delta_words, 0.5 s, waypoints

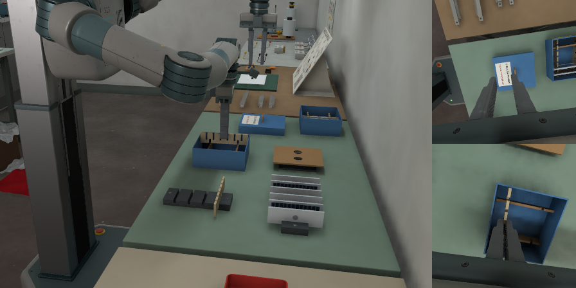R 33 486 1280, -1 100 0, -10 0 -100, 4. L 152 319 1597, 0 100 -1, 99 0 -15, 30. Base. Camera 557, 1 38 93, 100 -2 0

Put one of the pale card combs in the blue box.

R left 1 down 15 cw 3 close 4 L right 0 B500500500
